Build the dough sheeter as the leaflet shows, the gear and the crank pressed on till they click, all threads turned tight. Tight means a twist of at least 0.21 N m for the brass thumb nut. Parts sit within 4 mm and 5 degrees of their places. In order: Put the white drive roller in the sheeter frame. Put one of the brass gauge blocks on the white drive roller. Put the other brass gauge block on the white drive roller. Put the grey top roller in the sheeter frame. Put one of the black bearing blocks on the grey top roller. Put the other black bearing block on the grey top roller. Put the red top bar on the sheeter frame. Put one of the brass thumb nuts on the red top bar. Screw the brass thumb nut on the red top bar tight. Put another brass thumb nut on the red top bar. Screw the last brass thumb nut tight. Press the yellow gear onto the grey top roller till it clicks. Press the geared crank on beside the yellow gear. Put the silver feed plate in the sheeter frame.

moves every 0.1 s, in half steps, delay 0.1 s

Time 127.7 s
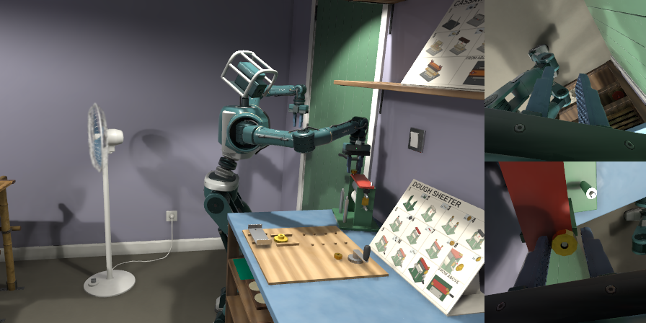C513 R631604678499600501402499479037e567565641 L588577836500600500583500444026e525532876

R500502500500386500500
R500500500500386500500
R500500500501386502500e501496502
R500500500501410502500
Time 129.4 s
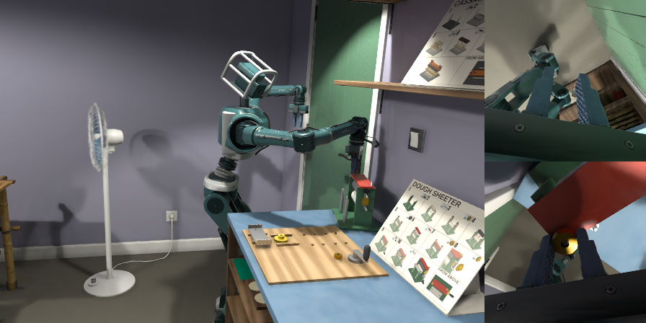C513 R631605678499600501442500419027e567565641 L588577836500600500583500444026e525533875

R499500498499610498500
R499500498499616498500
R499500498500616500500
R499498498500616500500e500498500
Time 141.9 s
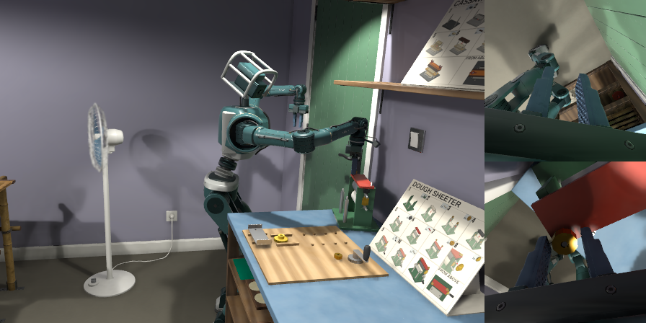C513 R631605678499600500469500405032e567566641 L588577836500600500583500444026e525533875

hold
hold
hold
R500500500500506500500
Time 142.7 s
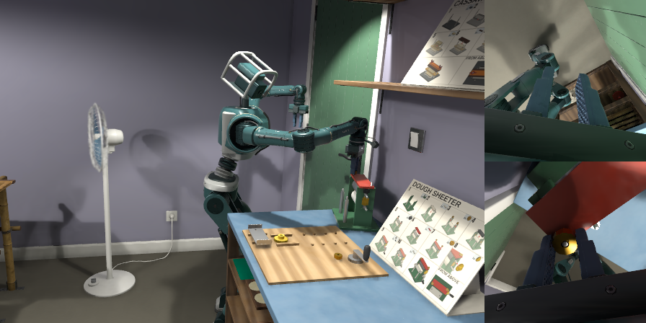C513 R631605678499600501435500424025e567565641 L588577836500600500583500444026e525533875

R499500498500612500500e499498498
R499500498499614498500
R499500498499616498500
R499500498500616500500e500498500
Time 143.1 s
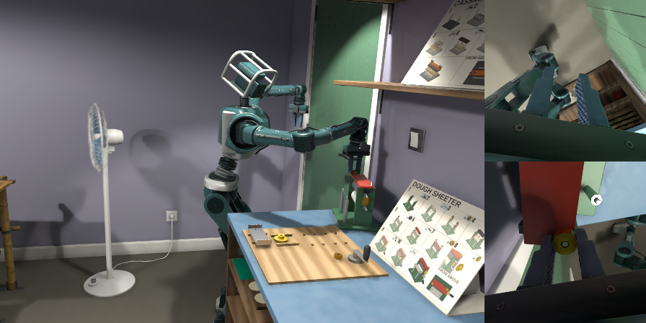C513 R631605678499600501400499497025e567566641 L588577836500600500583500444026e525532875

R499500498500614500500
R499498498497614499500
R499498498498616501500
R497498499500616500500e499496498
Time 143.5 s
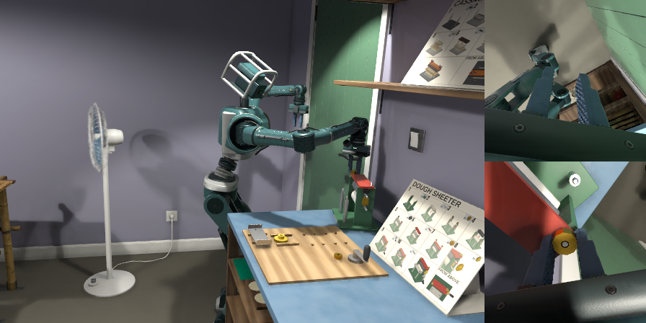C513 R631605678499600501430498572025e567566641 L588577836500600500583500444026e525533875

R497498499497614499500
R497498499498614501500
R497498499500616500500
R497498499497616499500e496496498
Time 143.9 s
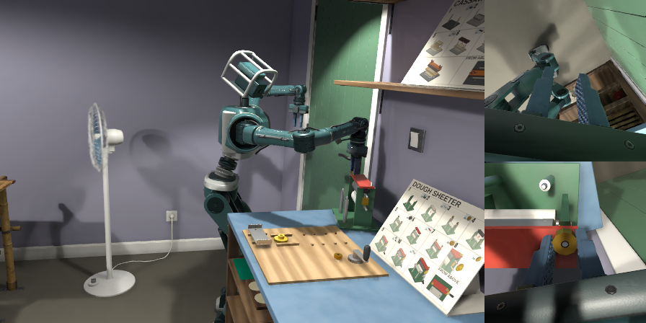C513 R631605678499600501506499600025e567566641 L588578836500600500583500444026e525532875

R497498499497614499500
R497498499498614501500
R497498499498616501500e501500502
R497498499498614501500
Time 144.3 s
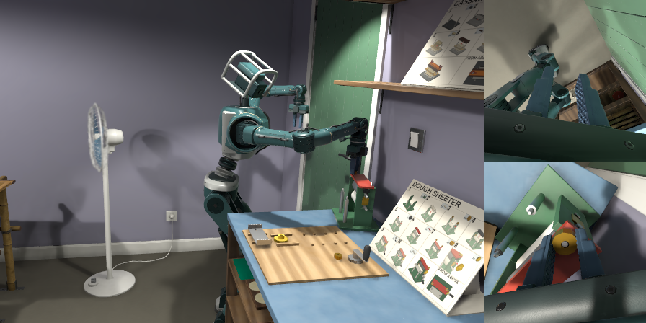C513 R631605678499600501578500562025e567565641 L588577836500600500583500444026e525533875

R497498499498614501500e500494500
R498498501498612501500
R498498501498600501500
R498498501498580501500
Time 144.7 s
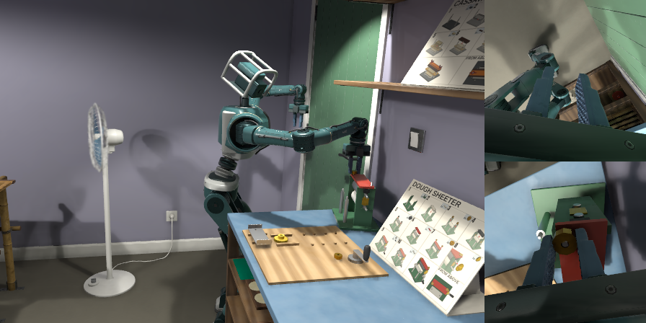C513 R631605677499600501599501489025e567565641 L588577836500600500583500444026e525532875

R498498501498546501500
R498498501498518501500
hold
hold
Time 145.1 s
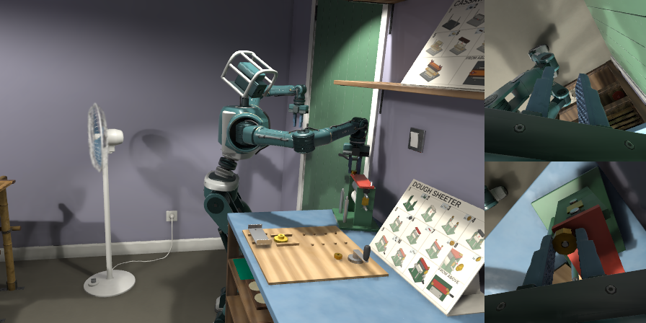C513 R631605677499600501595501468025e567566641 L588577836500600500583500444026e525532875

R498498501498498501511
hold
hold
hold
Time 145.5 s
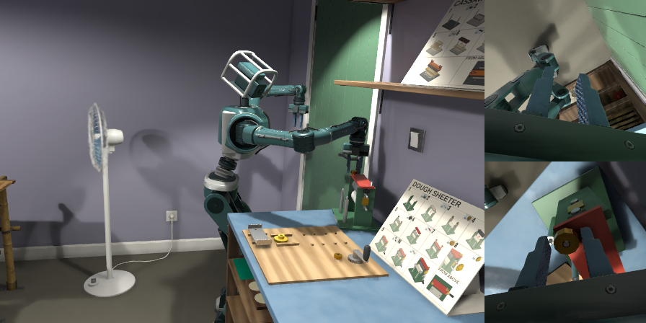C513 R631605678499600500595501469036e567565641 L587577836500600500583500444026e525532875

R502500499500498500500
R500500500500486500500
R500502500500466500500
R500502500500432500500e500496500
R500500500501404502500
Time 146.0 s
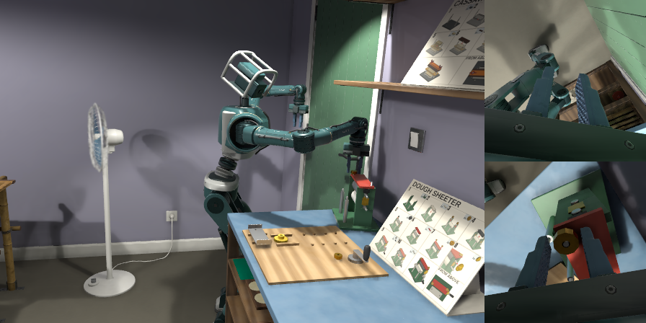C513 R631605678499600500599501486036e567565641 L587577836500600500583500444026e525533875

R500500500501390502500
R500500500501386502500
R500500500500384500500e500496500
R500500500500386500500
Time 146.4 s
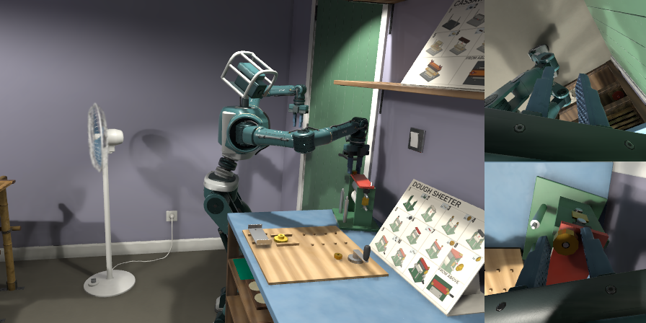C513 R631605678499600500579501561036e567565641 L588577836500600500583500444026e525533875

R500500500500386500500
R500500500501386502500
R500500500501384502500e500498500
R500500500501384502500
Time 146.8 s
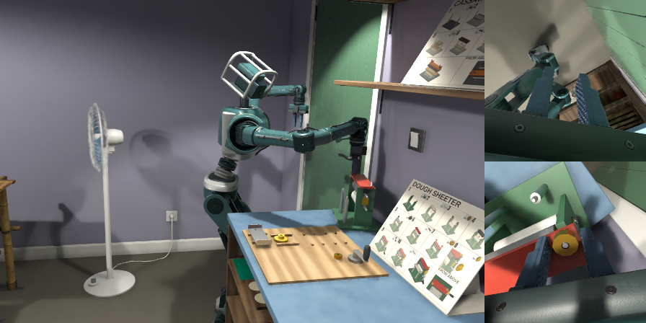C513 R631605678499600501509500600036e567565641 L588577836500600500583500444026e525533875

R500500500500386500500
R500502500500386500500
R500500500500384500500e500496500
R499500498501384502500
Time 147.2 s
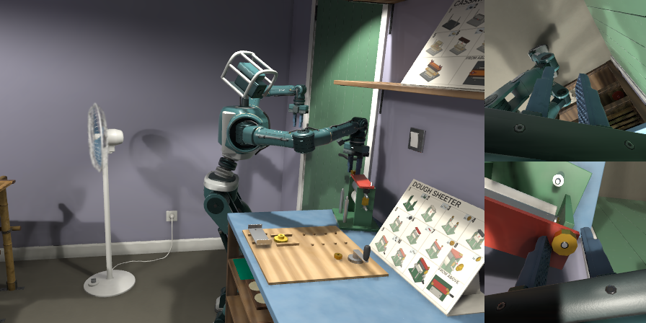C513 R631606678499600500432499573036e567565641 L588577836500600500583500444026e525533875

R499498498501386502500
R500500500500386500500
R501500502500386500500e500496500
R500500500500384500500
